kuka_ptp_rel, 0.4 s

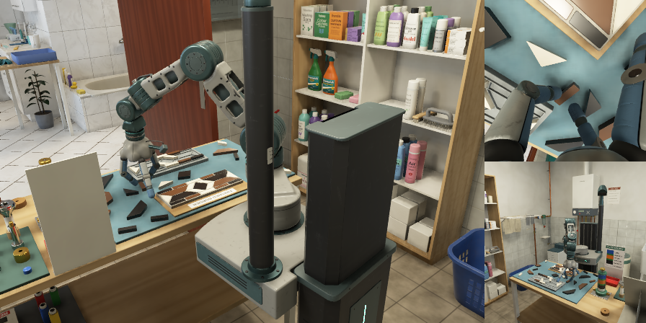R joints 37 -68 32 97 7 47 -50, 582 96 893, 11 -3 -99, 26 97 0, 22, tips 0 -21 157, 124 0 139, 0 21 158, -124 0 138. Torso joints 586. Base. Camera -563 653 1510, 68 -60 -42, -67 -74 -3

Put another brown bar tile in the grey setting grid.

PTP_REL {A1 2.39, A2 -2.79, A3 2.32, A4 -1.79, A5 -0.01, A6 -0.47, A7 0.44}
GRIP(20.4)
SET_thumb({thumb_x 0.0, thumb_y 1.1, thumb_z -1.0})
SET_middle({middle_x 0.0, middle_y -1.9, middle_z -1.0})
SET_torso({t1 0.9})
